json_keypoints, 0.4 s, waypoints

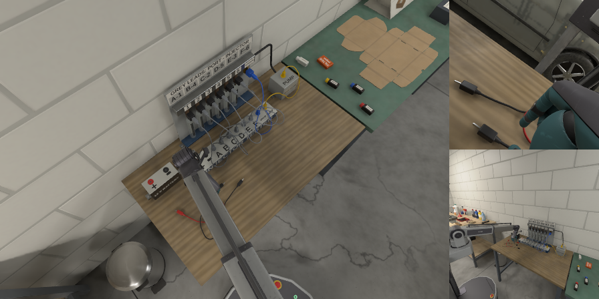R 690 -72 837, 3 -11 -99, -98 -22 -1, 11, tips 15 26 122, 15 69 123, 6 36 87, -8 31 78, -18 33 71. Base. Camera 362 40 1949, 38 -20 -90, -50 -87 -2
{"arm": {"points": [685.9, -59.1, 956.5, 705.0, -68.6, 837.4, 674.6, -75.5, 837.1], "thumb": [15.0, 26.5, 121.5], "index": [15.4, 69.4, 123.1], "middle": [6.2, 36.0, 86.8], "ring": [-8.3, 31.5, 78.4], "little": [-18.4, 32.5, 70.5]}, "base": [0.0, 0.0, 0.000]}

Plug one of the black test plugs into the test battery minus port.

{"arm": {"points": [688.0, -58.0, 947.0, 707.0, -67.2, 827.9, 677.6, -73.9, 827.5], "thumb": [15.2, 26.4, 121.5], "index": [15.4, 69.3, 123.1], "middle": [6.2, 36.1, 87.0], "ring": [-8.3, 31.4, 78.2], "little": [-17.7, 32.0, 70.4]}, "base": [0.2, 0.0, 0.000]}
